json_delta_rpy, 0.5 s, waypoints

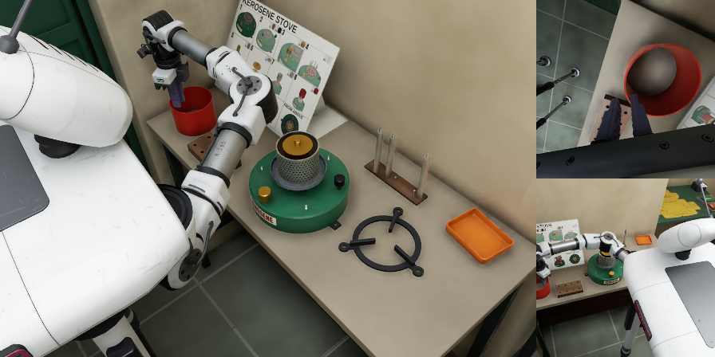R 510 536 931, 0 0 -100, 79 62 0, 16. Base. Camera 152 -546 1773, 34 59 -73, 82 -56 -8

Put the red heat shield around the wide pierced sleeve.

{"arm": {"position": {"x": 0.3, "y": -1.1, "z": -39.1}}, "base": {"forward": -0.2, "left": 0.2, "turn_left": 0.0}}
